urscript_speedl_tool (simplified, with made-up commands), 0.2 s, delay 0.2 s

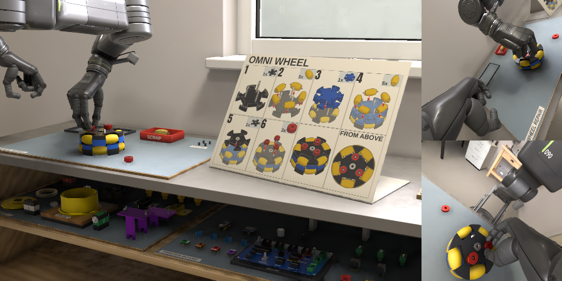R -321 281 1437, 1 100 0, -48 0 -88, 13, tips 15 32 124, 24 61 125, 6 59 124, -10 43 56, -22 42 51. L -515 226 1517, 0 100 -1, -85 0 -53, 14, tips 17 -27 106, 17 -67 108, 6 -44 74, -10 -40 66, -21 -39 60. Base. Camera 361, 0 22 98, 100 1 0

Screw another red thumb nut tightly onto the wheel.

right: speedl(in_tool([0.000, -0.003, 0.001, -0.01, -0.01, 2.07]), a=5)
right: rq_move(254)
right: set_thumb([0.000, 0.000, 0.000])
right: set_index([0.000, 0.000, 0.000])
right: set_middle([0.000, 0.000, 0.000])
right: set_ring([0.000, 0.000, 0.000])
right: set_little([0.000, 0.000, 0.000])
left: speedl(in_tool([0.000, 0.000, 0.000, 0.00, 0.00, 0.00]), a=5)
left: rq_move(219)
left: set_thumb([0.000, 0.000, 0.000])
left: set_index([0.000, 0.000, 0.000])
left: set_middle([0.000, 0.000, 0.000])
left: set_ring([0.000, 0.000, 0.000])
left: set_little([0.000, 0.000, 0.000])
set_base([0.000, 0.000, 0.00])
